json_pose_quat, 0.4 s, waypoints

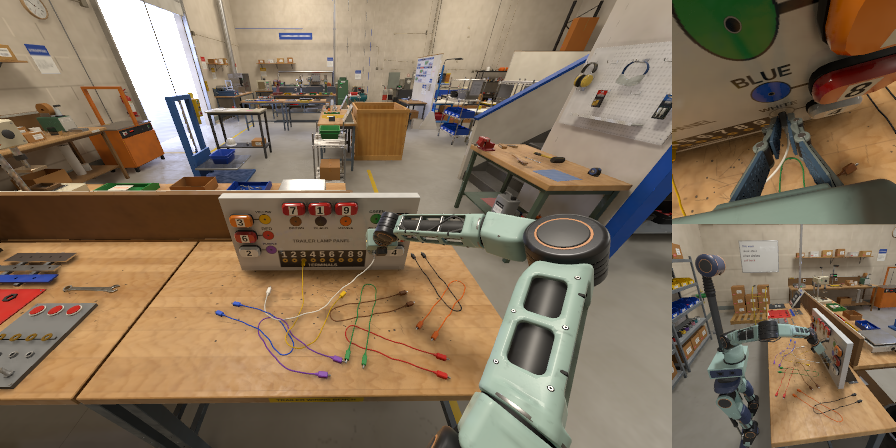R 692 -17 139, 58 -1 -81, 0 -100 1, 13. Base. Head 0 34. Camera 8 135 728, 83 0 -56, 0 -100 0
{"arm": {"position": [0.692, -0.017, 0.139], "rotation": [0.005, 0.952, 0.004, 0.307], "gripper": 0.013}, "base": [0.000, 0.000, 0.000], "head": [0.000, 0.595]}

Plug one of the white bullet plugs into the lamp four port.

{"arm": {"rotation": [0.004, 0.952, 0.005, 0.308], "gripper": 0.034}}
